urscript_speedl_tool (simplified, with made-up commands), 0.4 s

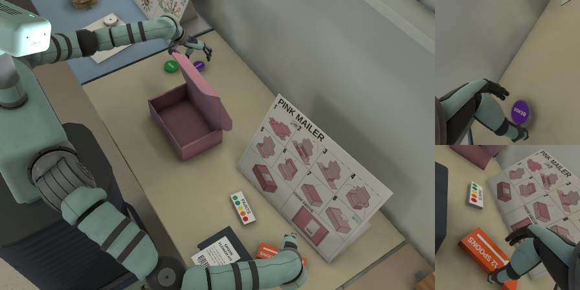R 194 1164 406, 1 100 3, 36 -3 93, 64, tips 12 1 105, 18 77 105, 4 78 105. L -71 1164 1176, 3 100 1, -98 4 -21, 69, tips 13 1 104, 18 -80 106, 3 -80 105. Base. Camera 1207, 0 83 56, 100 0 0

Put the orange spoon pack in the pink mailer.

right: speedl(in_tool([0.004, 0.003, 0.001, 0.00, 0.00, 0.00]), a=5)
right: rq_move(55)
right: set_thumb([0.000, 0.000, 0.000])
right: set_index([0.000, 0.000, 0.000])
right: set_middle([0.000, 0.000, 0.000])
left: speedl(in_tool([0.000, 0.000, 0.000, 0.00, 0.00, 0.00]), a=5)
left: rq_move(39)
left: set_thumb([0.000, 0.000, 0.000])
left: set_index([0.000, 0.000, 0.000])
left: set_middle([0.000, 0.000, 0.000])
set_base([0.000, 0.000, 0.000])
